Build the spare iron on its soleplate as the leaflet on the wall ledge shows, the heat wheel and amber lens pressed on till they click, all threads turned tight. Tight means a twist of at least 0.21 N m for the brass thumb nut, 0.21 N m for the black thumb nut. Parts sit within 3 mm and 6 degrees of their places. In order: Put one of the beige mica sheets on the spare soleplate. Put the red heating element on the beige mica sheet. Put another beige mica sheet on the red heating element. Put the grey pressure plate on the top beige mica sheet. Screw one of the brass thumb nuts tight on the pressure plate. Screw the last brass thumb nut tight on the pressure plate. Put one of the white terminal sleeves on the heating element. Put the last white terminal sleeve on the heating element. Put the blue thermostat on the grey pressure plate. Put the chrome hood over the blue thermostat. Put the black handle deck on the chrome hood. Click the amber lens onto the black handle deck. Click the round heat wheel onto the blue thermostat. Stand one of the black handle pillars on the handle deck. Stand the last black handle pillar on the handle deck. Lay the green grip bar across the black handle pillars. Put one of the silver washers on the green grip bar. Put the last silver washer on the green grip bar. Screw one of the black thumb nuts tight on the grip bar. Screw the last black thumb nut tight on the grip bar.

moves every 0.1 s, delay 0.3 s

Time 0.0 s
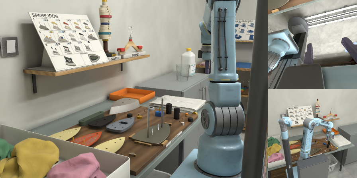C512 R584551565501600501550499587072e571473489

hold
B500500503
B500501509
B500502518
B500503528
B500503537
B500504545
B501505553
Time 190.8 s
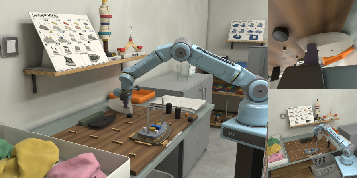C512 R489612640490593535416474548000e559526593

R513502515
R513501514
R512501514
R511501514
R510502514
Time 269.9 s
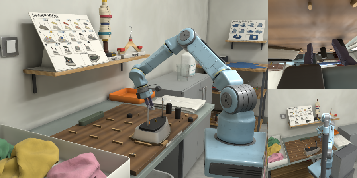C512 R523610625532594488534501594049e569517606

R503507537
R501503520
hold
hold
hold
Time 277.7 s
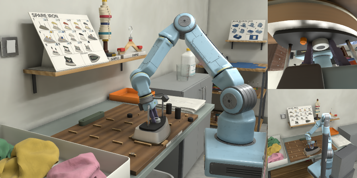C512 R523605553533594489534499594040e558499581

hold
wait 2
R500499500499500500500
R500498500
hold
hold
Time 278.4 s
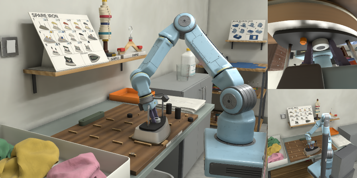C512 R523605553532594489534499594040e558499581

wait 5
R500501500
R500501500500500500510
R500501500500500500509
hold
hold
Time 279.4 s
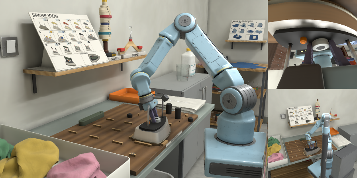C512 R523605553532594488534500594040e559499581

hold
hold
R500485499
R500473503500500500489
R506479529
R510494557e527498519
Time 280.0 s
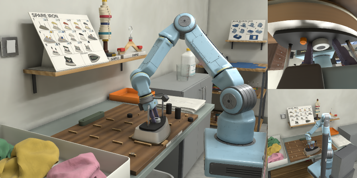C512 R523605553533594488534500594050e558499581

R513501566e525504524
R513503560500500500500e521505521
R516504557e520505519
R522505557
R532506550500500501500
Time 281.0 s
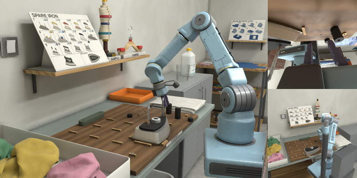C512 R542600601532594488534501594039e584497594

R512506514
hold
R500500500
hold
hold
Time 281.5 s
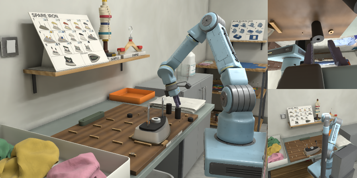C512 R560604614532594488534500594039e595497597

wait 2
R499504500500501500500
R499508501
R499516501
R500520500
R500516500
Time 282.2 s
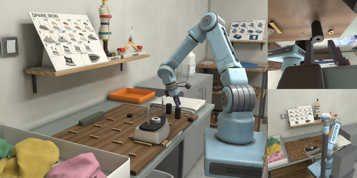C512 R560604613532594488534500594039e595498598

R500507500500500500488
R500501501
hold
hold
R501500500
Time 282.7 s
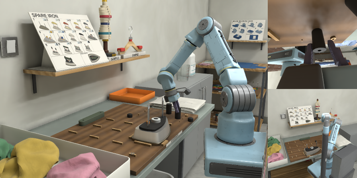C512 R560612614532594488534500594038e592502602

R501500500500500500494
R500500500
hold
hold
R500491500
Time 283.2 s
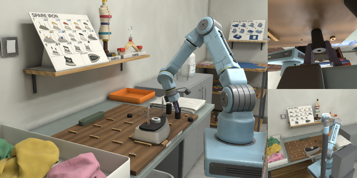C512 R560612614532594488535500594030e592502602

R497482495
R479478472e491485483
R461477449e478485478
R456475447e475487477
R460473459500500499500e479490480
R461471466e481492482
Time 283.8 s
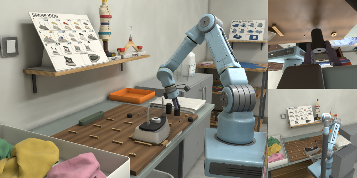C512 R556606609532594488535500594030e591498597

R460470467
R465470465
R468470463
R472470458
R477471455e490492480
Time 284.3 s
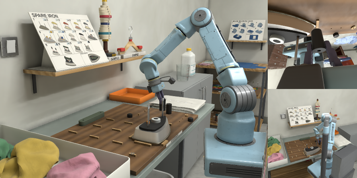C512 R533591586533594489534499594030e579492586

R483472453e493492480
R487473450e494491477
R489476448e493492477
R488481450
R488495460
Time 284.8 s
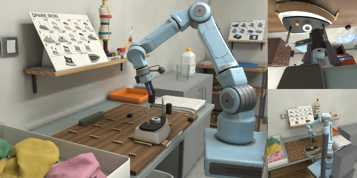C512 R520576565532594488535500594030e573487574

R488506470
R492507485
hold
hold
hold
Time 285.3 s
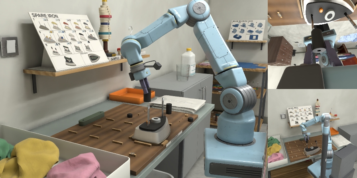C512 R512569539532594488535500594030e566486565

R500500500
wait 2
R501500500
R503501499
R504501499
R505500499
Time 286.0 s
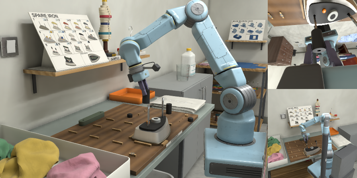C512 R511569538532594488535500594030e565486565

R505500499
R505502499
R502504499
R500505500
R500505500
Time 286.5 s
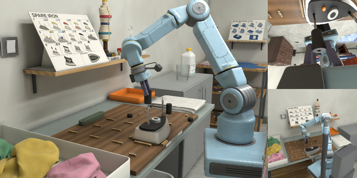C512 R513570537532594488535500594030e567485564

R500505500
R500506500
R500506500
R501505500
R500505500
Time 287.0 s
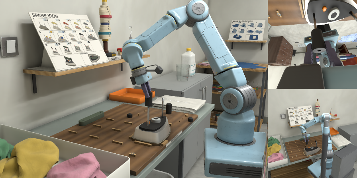C512 R514572537532594488535500594030e566486565

R500506500e496504505
R500506500
R500504500
hold
hold
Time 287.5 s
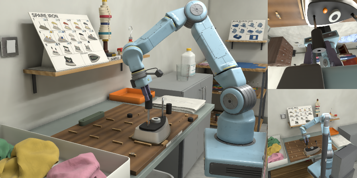C512 R514576537532594488535500594030e564487566

hold
R500509500
R500519500
R500523500
R500523500
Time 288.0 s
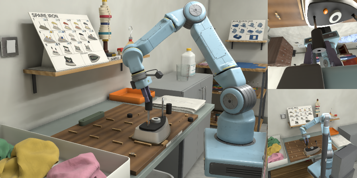C512 R514577537532594488535500594030e564488567

R501523500
R501522500
R500521500e488512507
R500519500e488512507
R500512500
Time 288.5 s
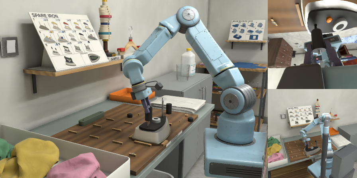C512 R514590537532594488535500594030e558492569

R500504500500500500510
R500501500500500500509
hold
hold
hold
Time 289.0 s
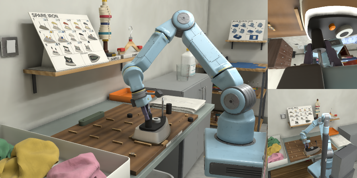C512 R514596537532594488534500594030e553496572

hold
hold
hold
R500480500
R500460500
R502447507
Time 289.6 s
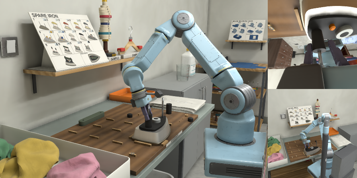C512 R514597537532594488535500594040e553497572

R503447518e534478492
R507465536e530487503
R510488553e523496513
R514508560e517502520
R517519559e514506523
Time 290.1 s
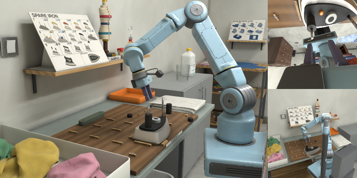C512 R515574543532594488535500594040e566487567

R520525557e512509525
R521526554e511510525
R522527554e511512525
R522528553e511514526
R523528553e511515527
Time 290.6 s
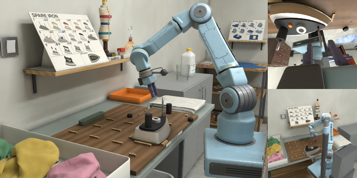C512 R525581574532594488535500594040e575488578

R524527553501499501500e512516526
R523525554e512517525
R523523556e512519525
R522518556e511519523
R521513556e511518521
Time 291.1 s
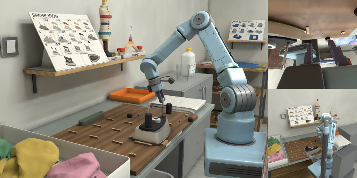C512 R538596603532594488534500594040e582496592

R517508549e509516517
R513505539
R507502521
hold
hold
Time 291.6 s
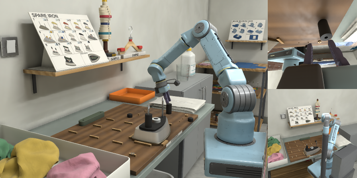C512 R549604632532594488534500594040e588506604

hold
hold
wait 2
R500506500
R500512500499500500500
R500517500
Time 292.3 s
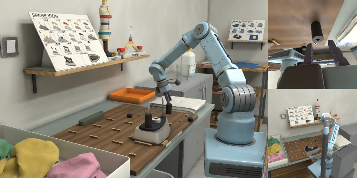C512 R550604635532594489534499594040e589508606

R500517499
R500512499
R500506501500500500487
hold
hold
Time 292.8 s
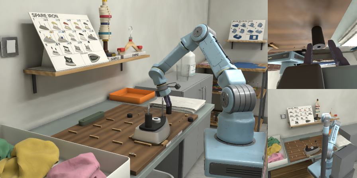C512 R550610635532594488534500594040e588511608

hold
hold
hold
R501500500500500500496
hold
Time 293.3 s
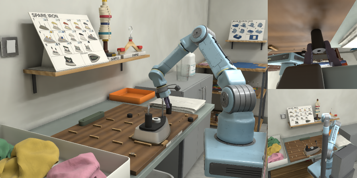C512 R550612636532594488534500594029e587512609

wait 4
R500488501
R498475495
R491468468e502474479
R483467441e499467471
R482466438e497468467
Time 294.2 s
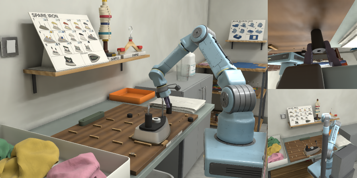C512 R551610636532594488534500594029e588511608

R485466446e497472468
R486467451e498474468
R486466451e498475467
R486466451e499478467
R486466451e499480467
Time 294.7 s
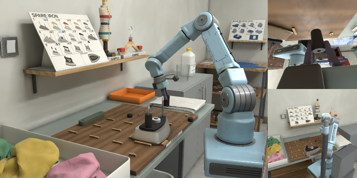C512 R543593611532594489534500594029e587496593

R485467452e498482468
R485470454e498485471
R488480459e497491479
R491492468
R495499483
